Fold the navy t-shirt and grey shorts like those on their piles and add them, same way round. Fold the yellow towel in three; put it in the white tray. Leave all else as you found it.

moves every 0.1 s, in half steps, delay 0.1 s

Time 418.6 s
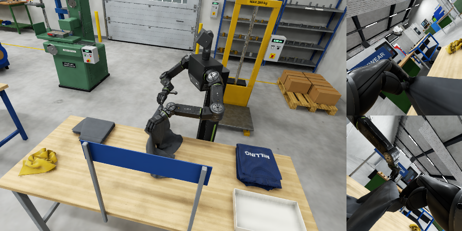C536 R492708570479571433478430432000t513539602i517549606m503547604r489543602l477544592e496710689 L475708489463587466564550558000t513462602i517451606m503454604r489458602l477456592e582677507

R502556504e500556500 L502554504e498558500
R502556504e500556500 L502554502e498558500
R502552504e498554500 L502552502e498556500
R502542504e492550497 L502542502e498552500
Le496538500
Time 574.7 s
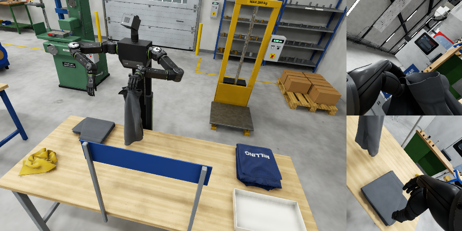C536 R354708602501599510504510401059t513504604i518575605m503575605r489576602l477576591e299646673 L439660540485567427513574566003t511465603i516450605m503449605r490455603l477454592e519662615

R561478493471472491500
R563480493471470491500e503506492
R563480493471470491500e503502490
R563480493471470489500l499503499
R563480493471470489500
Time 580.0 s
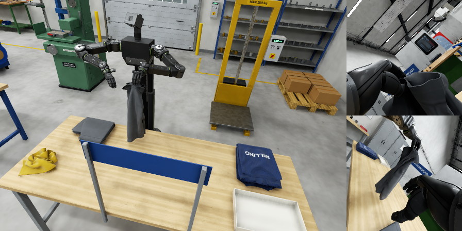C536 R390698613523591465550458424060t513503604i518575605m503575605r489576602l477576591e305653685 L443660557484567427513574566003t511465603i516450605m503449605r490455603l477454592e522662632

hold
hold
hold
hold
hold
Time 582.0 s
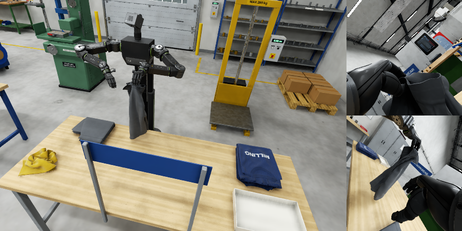C536 R390698613523591465550458424060t513503604i518575605m503575605r489576602l477576591e305653685 L443660557484567427513574566003t511465603i516450605m503449605r490455603l477454592e522662632

hold
hold
hold
hold
hold
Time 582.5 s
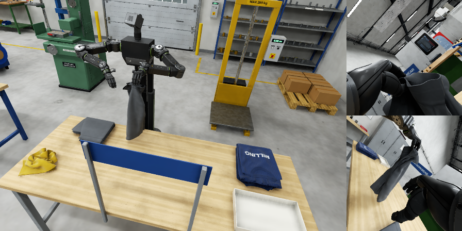C536 R390698613523591465550458424060t513503604i518575605m503575605r489576602l477576591e305653685 L443660557484567427513574566003t511465603i516450605m503449605r490455603l477454592e522662632

B495503500
B483509500
B468516500
B456521500
B452523501
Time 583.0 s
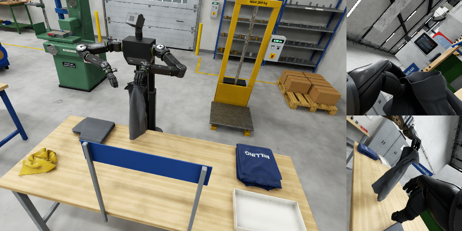C536 R397698622524591465549458424060t513503604i518575605m503575605r489576602l477576591e313653696 L449661566485567428514574566003t511465603i516450605m503449605r490455603l477454592e531662643

B454523501
B463518500
B477511500
hold
hold
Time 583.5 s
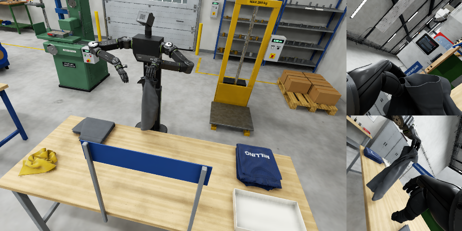C536 R410697638523590464550457425060t513503604i518575605m503575605r489576602l477576591e324653709 L463660582484567427513575565003t511465603i516450605m503449605r490455603l477454592e541662656

hold
hold
hold
hold
hold
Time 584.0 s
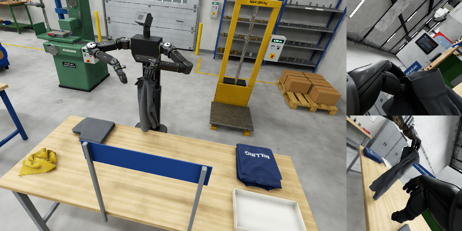C536 R409698637523591465550458424060t513503604i518575605m503575605r489576602l477576591e324653709 L461660581484567427513574565003t511465603i516450605m503449605r490455603l477454592e541662656

hold
hold
hold
hold
hold
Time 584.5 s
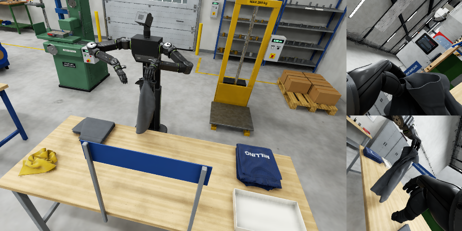C536 R408698636523591465550458424060t513503604i518575605m503575605r489576602l477576591e324653709 L461661580485567427513574566003t511465603i516450605m503449605r490455603l477454592e541662656

hold
hold
hold
L503500514
L507502531502502500500
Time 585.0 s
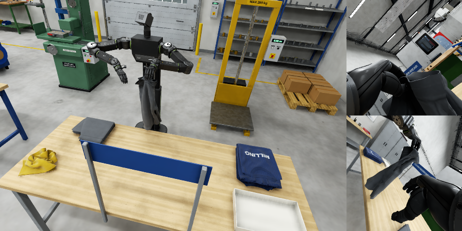C536 R409698636523591465550458424060t513503604i518575605m503575605r489576602l477576591e324653708 L461660581485567427513574566003t511465603i516450605m503449605r490455603l477454592e541662656

L514506551502504498500
L518510566504506498500
L520520574506506499500
L522528574508506499500
L520540566510506497500
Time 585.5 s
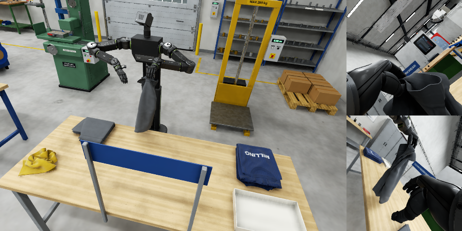C536 R409698636523591465550458424060t513503604i518575605m503575605r489576602l477576591e324653709 L464663592483569430516572567003t511465603i516450605m503449605r490455603l477454592e548663661

L517548558512506495500
L512562547514504495500e524502524
L510572541516504495500
L509582535518502496500
L508588527520502496500
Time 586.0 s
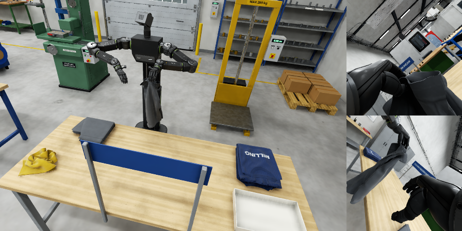C536 R409698636523591465550458424060t513503604i518575605m503575605r489576602l477576591e324653708 L467676601483576437520565573003t511466603i516450605m503449605r490455603l477454592e553664667

L504590518521502494500
L503590510521502494500
L499588506521500494500
L500586502521500494500
L500586502521500494500e486518495
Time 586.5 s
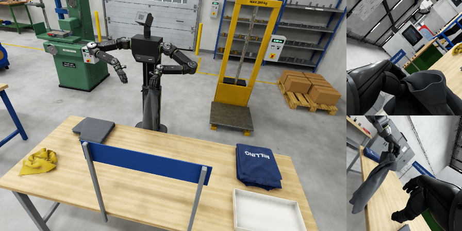C536 R409698636523591465550458424060t513503604i518575605m503575605r489576602l477576591e324653708 L468694603486584448523554581003t511466603i516451605m503449605r490455602l477454592e552668668

L500586500520500496500e487514493
L500586500520500496500e485518493
L500586500520500496500m501506498e483520492
L498582500519500494500
L498576498516500495500
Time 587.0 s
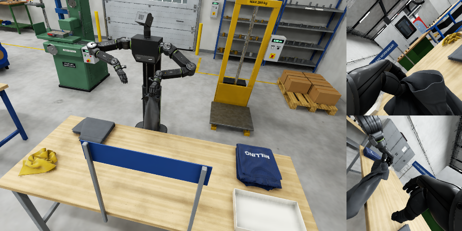C536 R409698636523591465550458424060t513503604i518575605m503575605r489576602l477576591e324653708 L468712603489591460525541588003t511466603i516451605m504450605r490455602l477454592e550672667

L498562498514500495500l500501500
L500548500510500497500
L500528502
L502514502504500498500
hold
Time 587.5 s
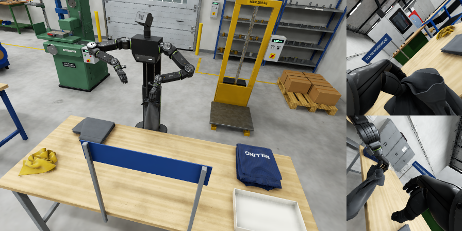C536 R409698636523591465550458424060t513503604i518575605m503575605r489576602l477576591e324653708 L468721603491594467525535590003t511466604i516451605m504450605r490455602l477454592e547675667

hold
hold
hold
hold
R500508502e500508498 L500506504e498508498
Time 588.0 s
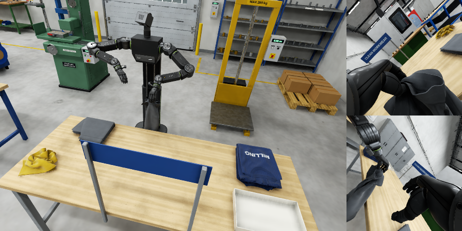C536 R409698636523591465550458424060t513503604i518575605m503575605r489576602l477576591e324653708 L468722603491594467526534590003t511466604i516451605m504450605r490455602l477455592e547675667

R500522504e500522498 L500520504e498522498
R500542504e500542498 L500540504e498540498
R502558502e502558498 L500556502e498556500
R502566502e502564498 L500564502e496562500
R502562502e502562498 L500562502e498560500
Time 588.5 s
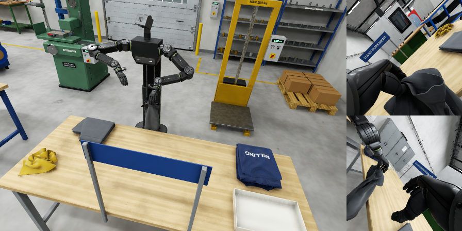C536 R409706636523591465550458424060t513503604i518575605m503575605r489576602l477576591e324661708 L468730603491594467526534590003t511466604i516451605m504450605r490455602l477455592e547682667

R500560504e500560498 L500558502e498558500
R500556504e500556498 L502552504e500556498
R500558504e500558498 L502556504e500558498
R500558502e500560498 L502556502e500560498
R500554502e500558498 L500552502e500560498
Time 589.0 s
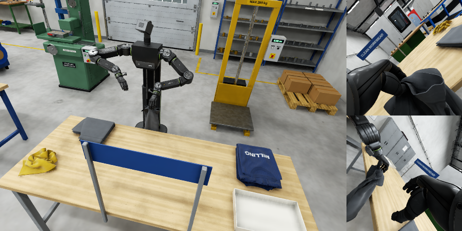C536 R409718636523591465550458424060t513503604i518575605m503575605r489576602l477576591e324673708 L468741603491594467526534590003t511466604i516451605m504450605r490455602l477455592e547694667

R500540502e500546498 L500538502e500548498
hold
hold
hold
hold
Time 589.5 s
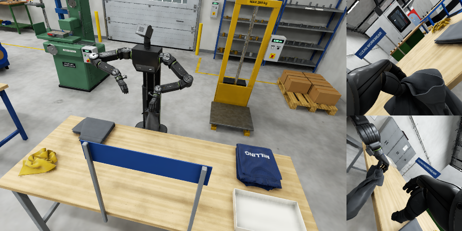C536 R409723636523591465550458424060t513503604i518575605m503575605r489576602l477576591e324678709 L468746603491594467526534590003t511466604i516451605m504450605r490455602l477455592e547699667

hold
hold
hold
L498504498502500500500
L497510492504498498500
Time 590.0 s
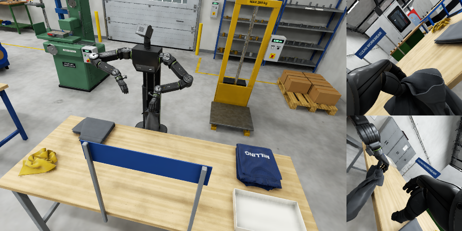C536 R409723636523591465550458424060t513503604i518575605m503575605r489576602l477576591e324678709 L468747603491594467526534591003t511466604i516451605m504450605r490455602l477455592e547700667

L496520482508498499500
L494528471512498497500
L491534465516498497500
L490538459516496495500
L490540457518496496500
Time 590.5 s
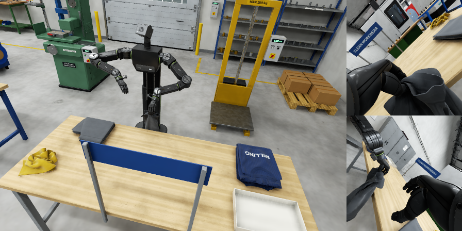C536 R409723636523591465550458424060t513503604i518575605m503575605r489576602l477576591e324678709 L466753597493597475525526593003t511466604i516451605m504450605r490455602l477455592e542701663

L490540455518496496500
L490540455518496496500
L490538453516496495500
L490538453514498495500
L490538451512498497500
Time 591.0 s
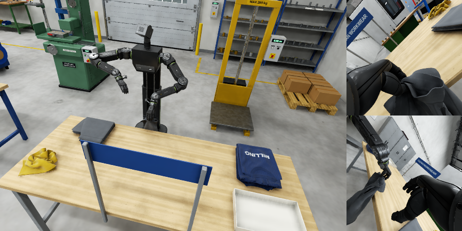C536 R409723636523591465550458424060t513503604i518575605m503575605r489576602l477576591e324678709 L464761588497599487523513596003t511467604i516451605m504450605r490455602l477455592e533703657

L488536451510498497500e442502469
L490536449510496499500
L490536449510496497500
L490534449510496499500
L490532451510496497500
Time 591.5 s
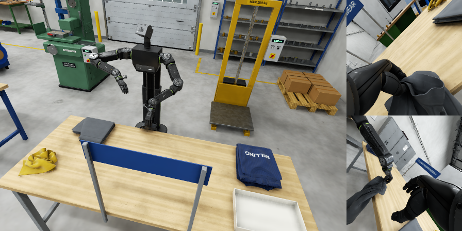C536 R409723636523591465550458424060t513503604i518575605m503575605r489576602l477576591e324678709 L462769578498600495522505597003t511467604i516451605m504450605r490455602l477455592e522704652

L490528455
L493522463506498499500
L494516471504498498500t504480491
hold
L499502492
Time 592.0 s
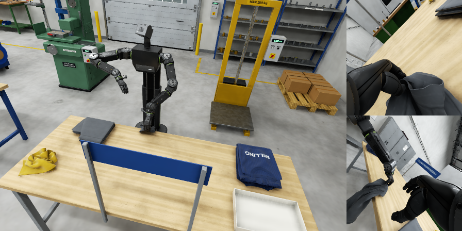C536 R408723636523591465550458424060t513503604i518575605m503575605r489576602l477576591e324678709 L461774571500600500520500598003t511467604i516451605m504450605r490455602l477455592e511704649

hold
hold
hold
hold
hold
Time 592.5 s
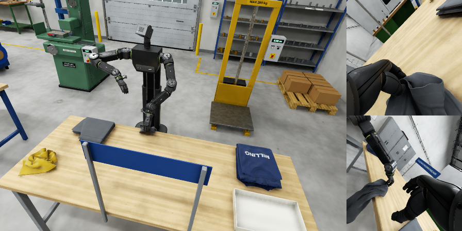C536 R408723636523591465550458424060t513503604i518575605m503575605r489576602l477576591e324678709 L461774571500600500520500598003t511467604i516451605m504450605r490455602l477455592e510704649

R502498502
hold
hold
hold
hold
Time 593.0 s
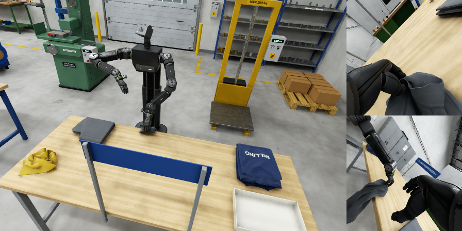C536 R409723636523591465550458424060t513503604i518575605m503575605r489576602l477576591e324678709 L461774571500600500520500598003t511467604i516451605m504450605r490455602l477455592e510704649

hold
hold
hold
hold
hold
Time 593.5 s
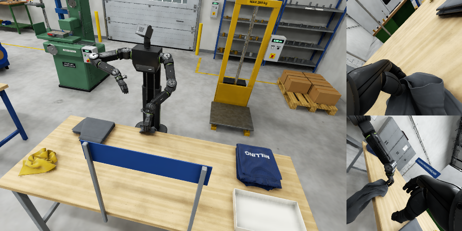C536 R409723636523591465550458424060t513503604i518575605m503575605r489576602l477576591e324678709 L461774571500600500520500598003t511467604i516451605m504450605r490455602l477455592e510704649

hold
hold
hold
hold
hold
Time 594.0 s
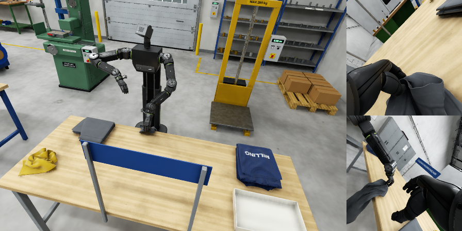C536 R409723636523591465550458424060t513503604i518575605m503575605r489576602l477576591e324678709 L461774571500600500520500598003t511467604i516451605m504450605r490455602l477455592e510704649

hold
hold
hold
hold
hold
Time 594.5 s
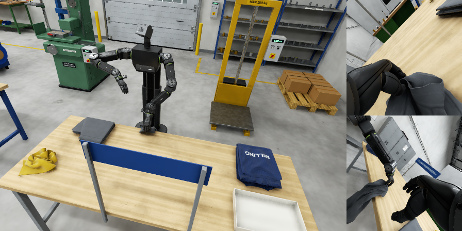C536 R409723636523591465550458424060t513503604i518575605m503575605r489576602l477576591e324678709 L461774571500600500520500598003t511467604i516451605m504450605r490455602l477455592e510704649

hold
hold
hold
hold
L500506498504500498500
